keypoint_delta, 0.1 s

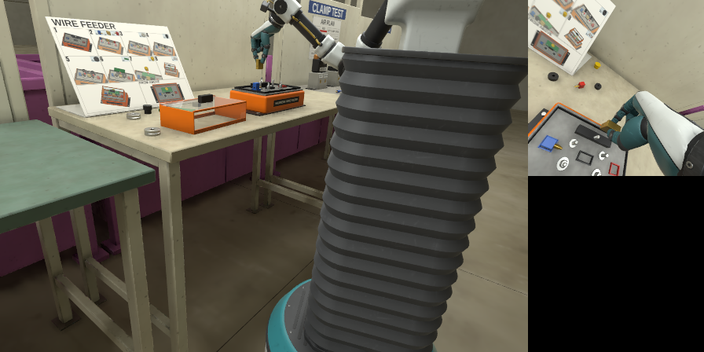R -13 67 1301, 0 100 1, -76 -1 65, 3, tips 15 33 124, 16 57 126, 7 45 63, -10 42 56, -22 42 51. Base. Camera 1089, 2 38 92, 100 -6 0

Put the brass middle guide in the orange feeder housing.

R533501477498499502504499495t501513496i503486494m500500501r500500500l500500500 B500500500
